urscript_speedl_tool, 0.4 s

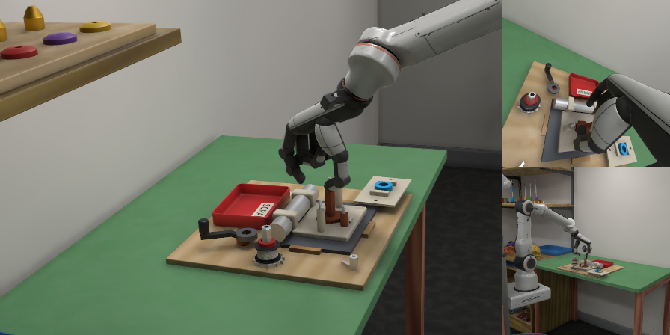R 88 541 1378, -1 100 0, -69 -1 73, 33, tips 22 28 161, 23 103 163, 8 62 106, -14 57 94, -30 56 85. Base. Camera 659, -2 34 94, 100 6 0

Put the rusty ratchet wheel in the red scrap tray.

speedl(in_tool([-0.101, 0.008, -0.011, 0.02, 0.00, 0.20]), a=5)
rq_move(229)
set_thumb([0.005, 0.032, -0.015])
set_index([0.005, -0.022, -0.005])
set_middle([0.000, 0.000, 0.000])
set_ring([0.000, 0.000, 0.000])
set_little([0.000, 0.000, 0.000])
set_base([0.000, 0.000, 0.000])
